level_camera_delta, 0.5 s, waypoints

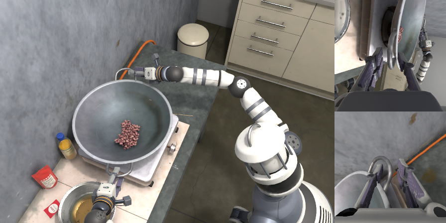R -146 1082 947, -79 44 43, 61 55 57, 34. L -183 1076 437, 12 53 84, 2 -85 53, 35. Camera 1304, 0 83 56, 100 0 0

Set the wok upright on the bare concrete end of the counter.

R500500500500500500466 L500500500500500500465
